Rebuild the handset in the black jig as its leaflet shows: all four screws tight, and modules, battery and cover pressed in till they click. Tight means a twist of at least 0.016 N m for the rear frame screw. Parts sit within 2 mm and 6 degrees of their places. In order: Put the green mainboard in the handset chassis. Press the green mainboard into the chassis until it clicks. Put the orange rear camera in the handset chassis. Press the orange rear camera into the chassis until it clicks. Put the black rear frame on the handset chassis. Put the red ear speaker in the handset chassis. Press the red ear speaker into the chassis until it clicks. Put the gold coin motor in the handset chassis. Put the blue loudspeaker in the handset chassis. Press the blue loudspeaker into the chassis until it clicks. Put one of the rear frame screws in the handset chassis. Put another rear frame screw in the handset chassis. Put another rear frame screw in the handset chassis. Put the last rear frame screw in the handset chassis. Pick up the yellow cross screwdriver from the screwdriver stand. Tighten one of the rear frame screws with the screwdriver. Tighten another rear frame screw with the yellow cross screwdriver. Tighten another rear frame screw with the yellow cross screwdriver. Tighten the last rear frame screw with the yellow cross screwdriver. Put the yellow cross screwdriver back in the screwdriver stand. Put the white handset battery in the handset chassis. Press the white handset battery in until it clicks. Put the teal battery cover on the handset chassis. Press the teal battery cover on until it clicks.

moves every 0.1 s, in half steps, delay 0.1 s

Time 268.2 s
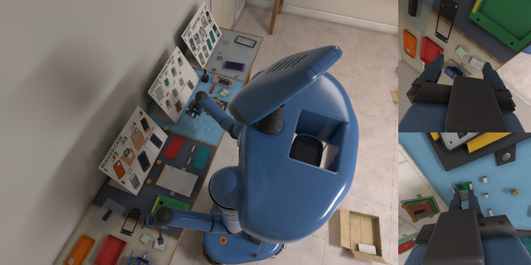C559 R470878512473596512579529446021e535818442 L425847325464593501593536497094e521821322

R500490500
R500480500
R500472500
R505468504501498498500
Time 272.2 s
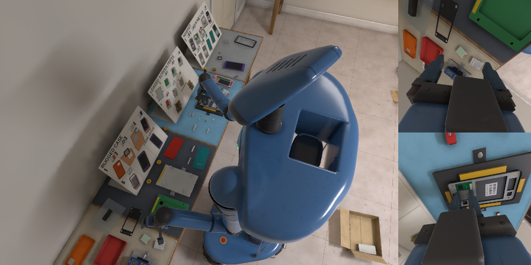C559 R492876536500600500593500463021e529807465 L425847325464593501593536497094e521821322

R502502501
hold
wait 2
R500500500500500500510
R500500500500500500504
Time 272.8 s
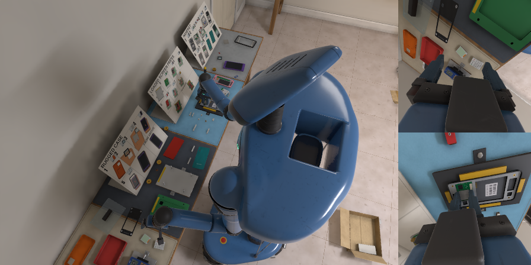C559 R492876536500600500593500463021e529807466 L425847325464593501593536497094e521821322

hold
hold
R502498501
R502494501
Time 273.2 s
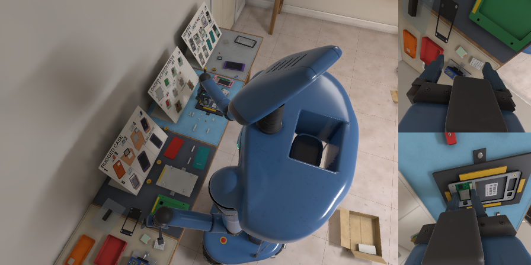C559 R492876536500600500593500463025e529807466 L425847325464593501593536497094e521821322

R499492502500500500475
R498496504
hold
hold
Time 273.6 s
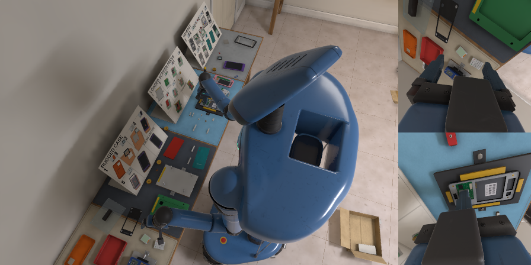C559 R492875536500600500593500463000e529807466 L425847325464593501593536497094e521821322

R500500500
R500504500
R500508500
R500512500
R500514500
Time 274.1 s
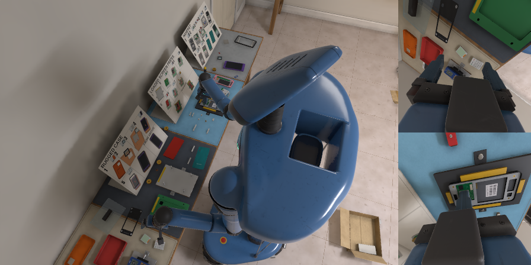C559 R492876536500600500593500463000e528806466 L425847325464593501593536497094e521821322

R502518501
R502522501
hold
hold
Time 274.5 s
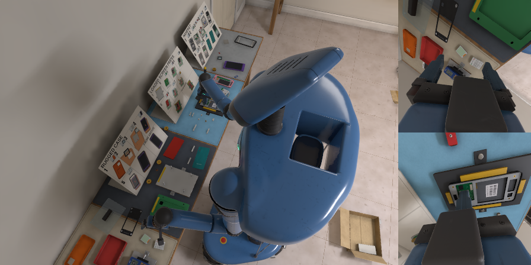C559 R492876536500600501593500463000e528806467 L425847324464593501593536497094e521821322

hold
R502514501
R502506501
R500496500
R501484498500498500500
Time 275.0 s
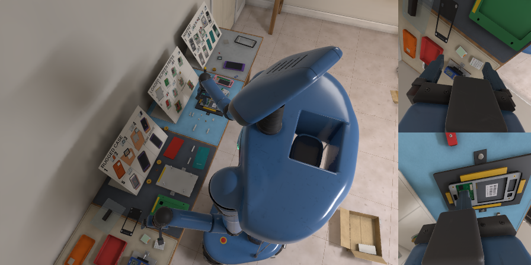C559 R492876536500600500593500463000e529807466 L425847325464593501593536497094e521821322

R495472491504492502500
R487468479509486504500
R479470467513480506500
R472472459517472507518
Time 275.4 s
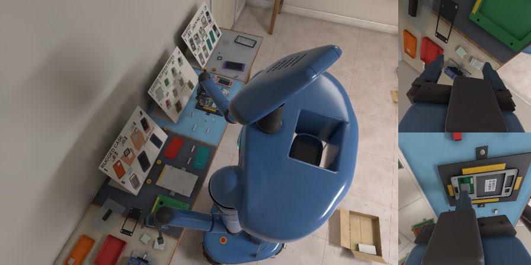C559 R489869533497600506596504472000e530811460 L425847325464593501593536497094e521821322

R463478449518464508500
R455486439520458509500
R446494429525450509500
R442498418526444509500
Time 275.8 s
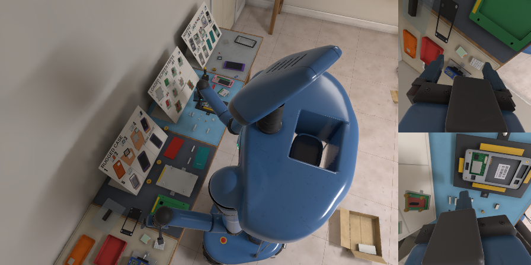C559 R481866522488598518599512500005e533816449 L425847325464593501593536497094e521821322

R441500411523442508500
R440500408520440504500
R439500410518442504500
R439502410515442500500
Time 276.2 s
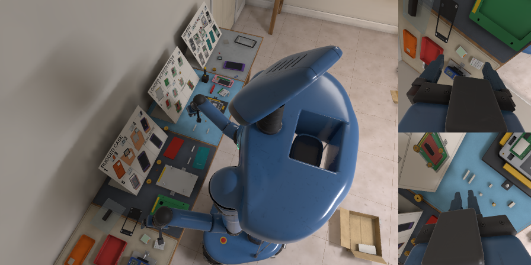C559 R466866499473593526586512550018e541820431 L425847325464593501593536497094e521821322

R441502409514442497500
R442502407512442497500
R443502405511442496500
R441500405511442494500
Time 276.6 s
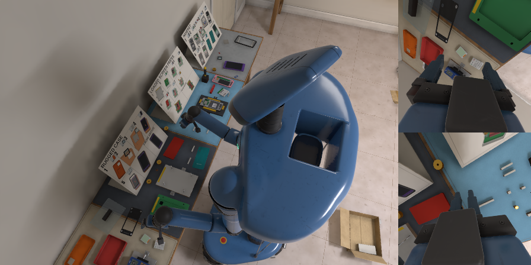C559 R453866479465591521556502583018e543821427 L425847325464593501593536497094e521821322

R443502405509444493500
R443502405508444491500
R443502405509442489500
R445502406507442488500
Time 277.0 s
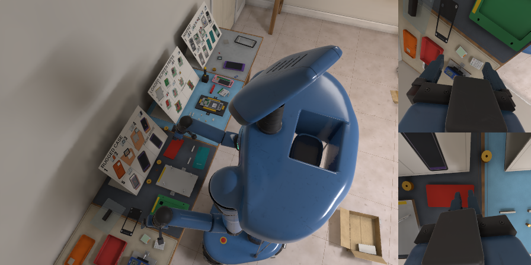C559 R441867458464592513516492598018e538820426 L425847325464593501593536497094e521821322

R445502406506442485500
R447502405506442481500
R449502406506442476500
R454504410503444473500
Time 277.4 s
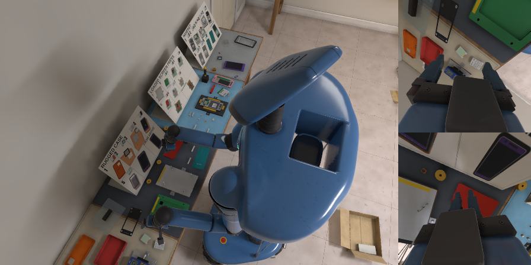C559 R429867437474596504470488595018e524817425 L425847325464593501593536497094e521821322

R459508419503448473500
R465512430502454475500
R470516443501464478500
R476516455501472483500
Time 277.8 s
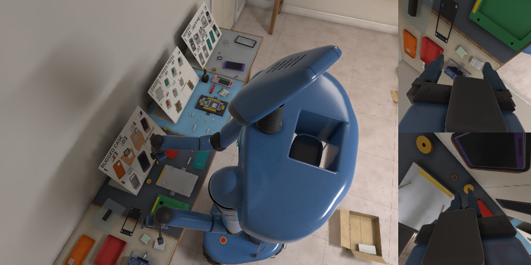C559 R422870423490600500440494580018e509811423 L425847325464593501593536497094e521821322

R484514467501478487500
R490514478500484489500
R494516489
R499514497
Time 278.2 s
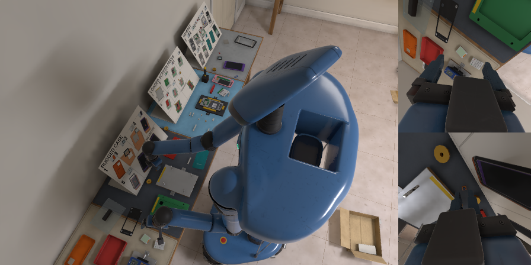C559 R418874416501600500429500570018e497803419 L425847325464593501593536497094e521821322

R500510500
hold
R500500500
hold
hold
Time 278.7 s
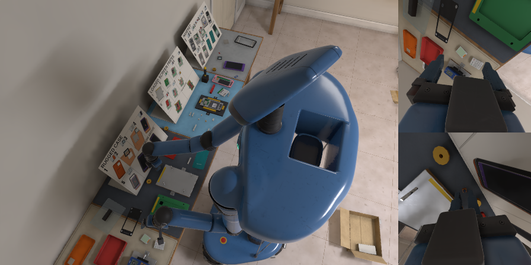C559 R418875416500600500429500570018e497803419 L425847325464593501593536497094e521821322

hold
R500504500
R500510500
R500516500
R502520501
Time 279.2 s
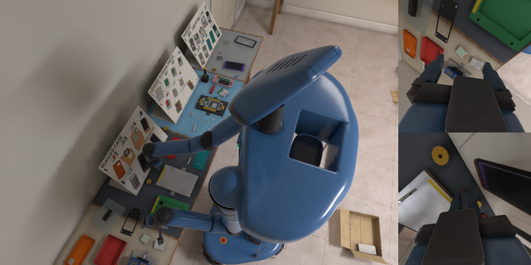C559 R418877416500600500429500570018e496803419 L425847325464593501593536497094e521821322

R502516501
R500510500
hold
hold
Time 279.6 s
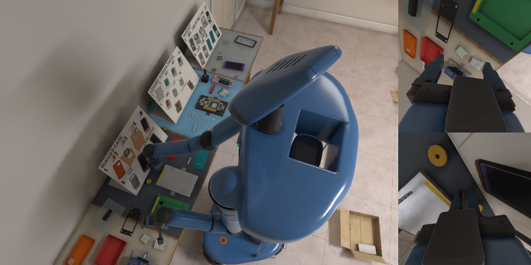C559 R418880416500600500429500570018e496802419 L425847325464593501593536497094e521821322

R500500500500498500491
hold
hold
hold
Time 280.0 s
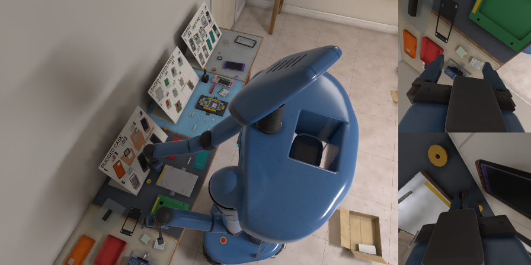C559 R418880416500600500428500570011e495802419 L425847325464593501593536497094e521821322

hold
R502498501500500500497
hold
R500500500
hold
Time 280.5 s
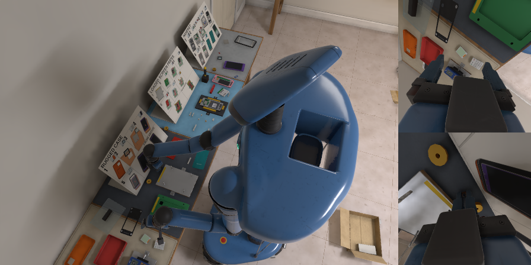C559 R418880416500600500428500570010e496802419 L425847325464593501593536497094e521821322

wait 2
R500494500
R500486500
R500478500
R502474501
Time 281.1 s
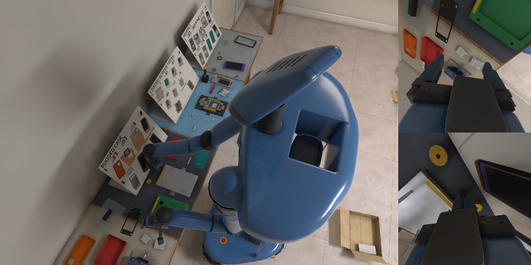C559 R418878416500600500428500570010e496803419 L425847325464593501593536497094e521821322

R504470506500500504500
R507468514501500507500
R513468525502498510500
R517468536501496513500
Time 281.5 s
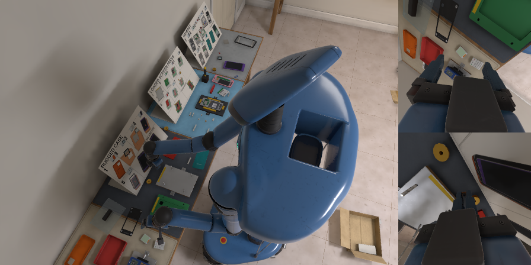C559 R419871418496600501428497569010e502807421 L425847325464593501593536497094e521821322

R525474548503496519500
R531482559506494522500
R539488571507494523500
R543492582509494526500
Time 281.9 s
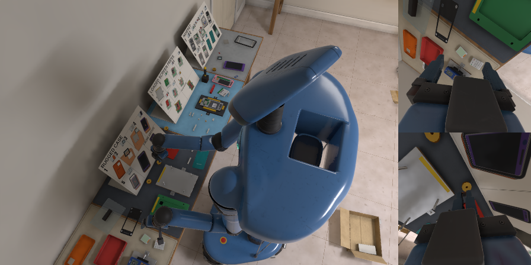C559 R425866429482598503427484566010e518815424 L425847325464593501593536497094e521821322

R547498588510492522500
R550500591512492518500
R553500595514492513500
R553502593516494509500
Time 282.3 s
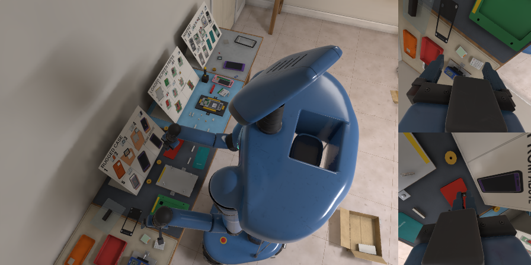C559 R436865449466594508427468560010e534820426 L425847325464593501593536497094e521821322

R553502593515494505500
R553500593515494500500
R556500592514494497500
R556502592513494495500
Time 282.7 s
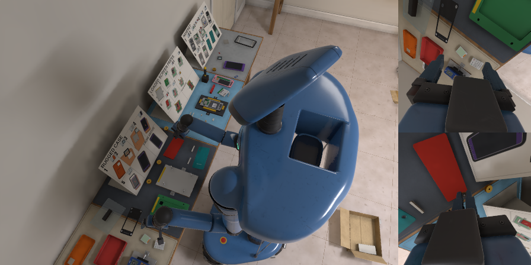C559 R446866467463592516425461553010e541821427 L425847325464593501593536497094e521821322

R556502592513496490500
R556502592512496488500
R557502590507494488500
R559502591504494486500
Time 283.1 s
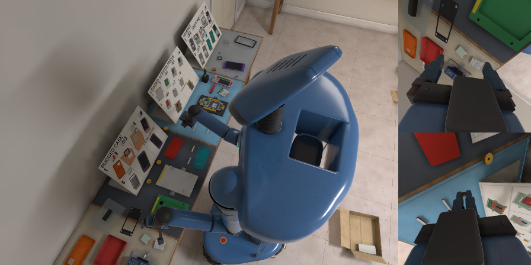C559 R458866487467592523421460547010e542821428 L425847325464593501593536497094e521821322

R559502591501494483500
R559500589498494480500
R560502587493492477500
R559504585486492477500
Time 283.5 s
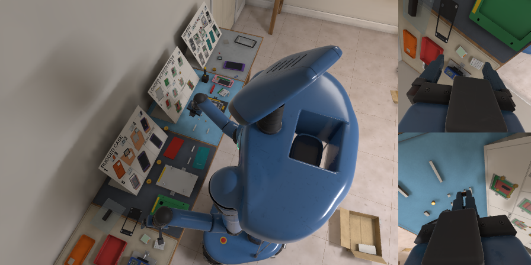C559 R473866510479596520413472542010e537818440 L425847325464593501593536497094e521821322

R553506578485494478500
R547510566485494480500
R538514554485494485500
R531514544486496487500
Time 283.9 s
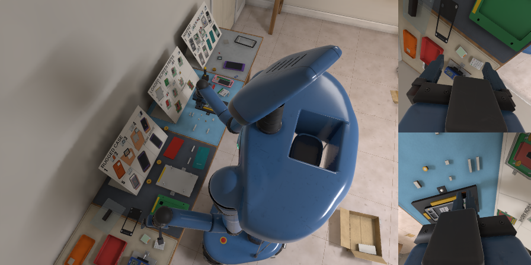C559 R484869526493599508408491539010e531812455 L425847325464593501593536497094e521821322

R526514531490498489500
R517514521492498492500
R509514510
R502512505
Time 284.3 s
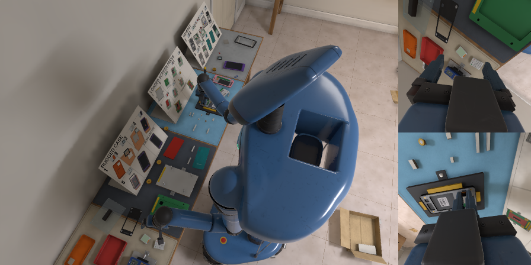C559 R489872532500600500407500537010e529808463 L425847325464593501593536497094e521821322

R500510500
hold
hold
hold
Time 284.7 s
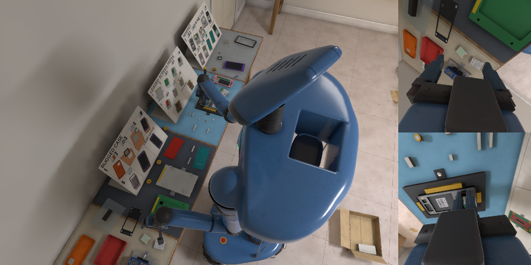C559 R489874532500600500407500537010e529808463 L425847325464593501593536497094e521821322

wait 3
R500500500
R500502500
R500504500
R500504500
R500504500
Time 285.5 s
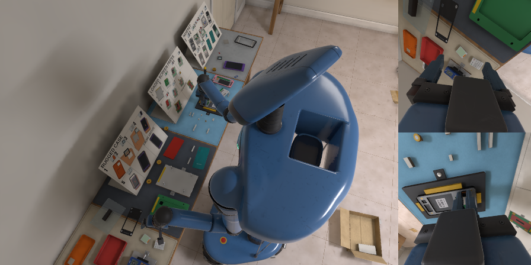C559 R489875532500600500407500537010e528808463 L425847325464593501593536497094e521821322

R502506501
hold
R500502500
hold
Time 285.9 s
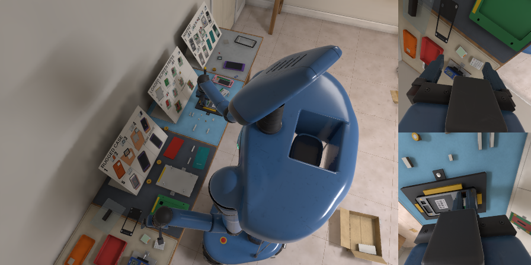C559 R489875532500600500407500537010e528808463 L425847325464593501593536497094e521821322

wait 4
R501500498
R503500499
hold
hold
R500500500
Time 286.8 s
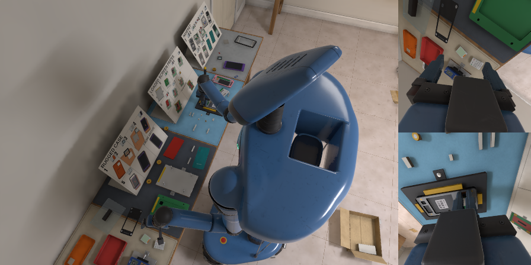C559 R489876532500600500407500537010e529808463 L425847325464593501593536497094e521821322

hold
hold
hold
R500500500500500500504
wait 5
R500496500
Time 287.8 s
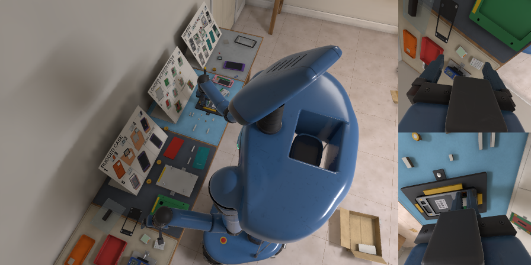C559 R489876532500600500407500537014e529808463 L425847325464593501593536497094e521821322

R500490500
R500488500500500500486
hold
hold
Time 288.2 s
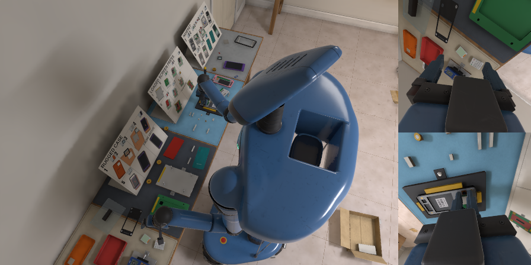C559 R489874532500600500407500537014e529808463 L425847325464593501593536497094e521821322

hold
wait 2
R500500500
R500504500
R500508500
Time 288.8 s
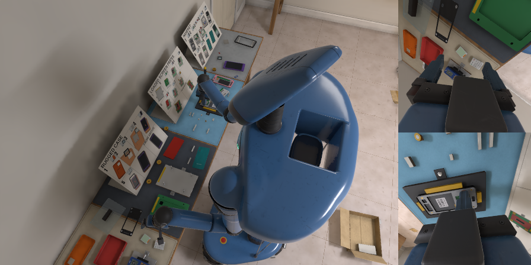C559 R489874532500600500407500537000e529808463 L425847325464593501593536497094e521821322

R500510500
R501512498
R501516498
R501518498
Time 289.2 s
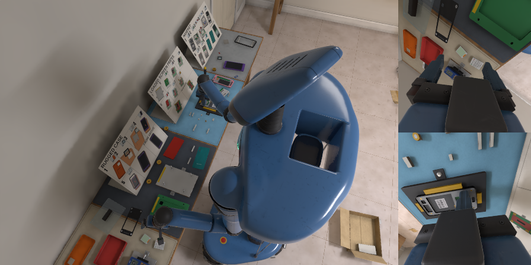C559 R489875532500600501407500537000e528808463 L425847325464593501593536497094e521821322

hold
hold
hold
R500510500 L491504507499502497500
R500504500 L482508512499504497500
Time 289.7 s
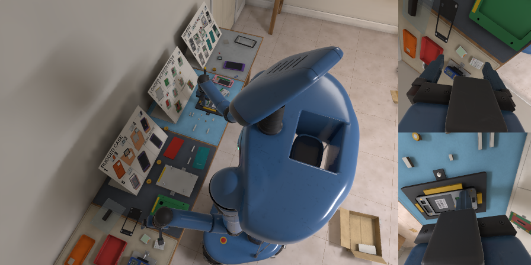C559 R489875532500600500407499537000e528808463 L425848324464593501593536497094e521821322

R501492498 L470514518497506497500
R501480498 L463520519498508495481
R500470491506502502500 L454524521499510493500
R498464480512504507500 L445528526498510490500
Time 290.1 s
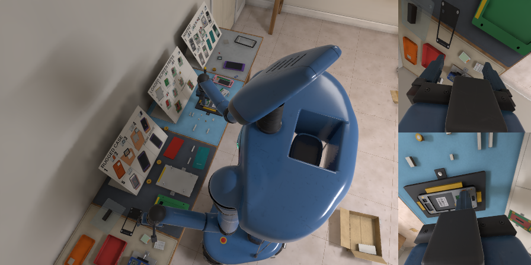C559 R489871532499600502407498538000e529810461 L417852329468595502594532490094e511822322

R497460466514506513500 L434534530497514488500
R497456457514508513540 L428540534497516486500
R496458444515512515540 L430542535497514481500
R496462433514514517540 L437542534495514481500
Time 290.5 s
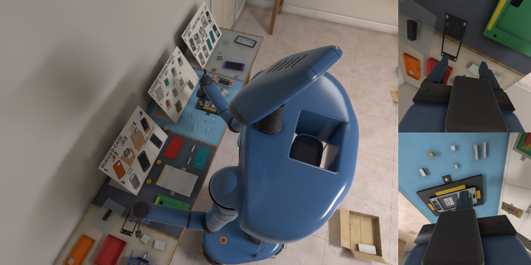C559 R489862522490599514411485542001e536816447 L402861336480598502596520480075e491819325

R496466420514514517540 L447540527497512481500
R496466409512516518535 L455540522499510482500
R497466401506518516500 L466538518498508484500
R499468402501516513500 L475536513497506486500
